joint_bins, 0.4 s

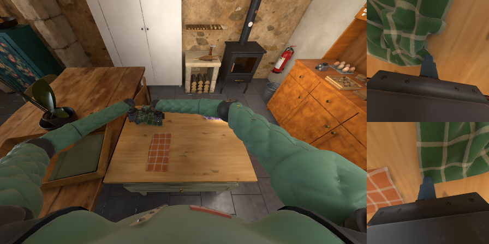R joints 66 2 -98 64 71 -71 -26, 793 192 793, 0 0 -100, 100 5 0, 0. L joints 45 46 -64 82 61 -77 -58, 805 387 794, 1 0 -100, -100 0 -1, 0. Torso joints 855. Base. Head 0 50. Camera 143 6 1609, 64 0 -77, 0 -100 0

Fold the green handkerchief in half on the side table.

127 137 126 148 122 128 135 0 123 135 129 140 127 129 133 0 128 128 128 128 128 128
